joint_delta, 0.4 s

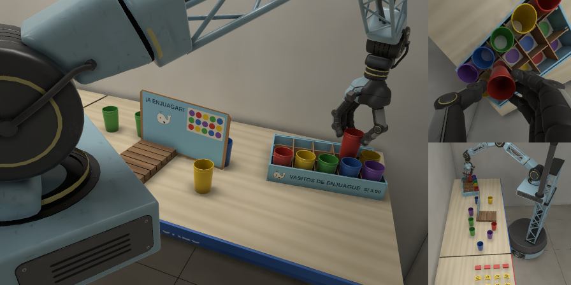R joints 8 62 22 64 -21 58 -72, 914 61 156, -1 3 -100, 6 100 3, 51, tips 0 -36 175, 30 31 177, 0 39 178, -30 31 177. Torso joints 626. Base. Camera 47 -386 584, 53 70 -49, 82 -58 5

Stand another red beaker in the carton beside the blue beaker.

R494539490495492463502485t500506499i500500500m500491499r500500500 B500500500
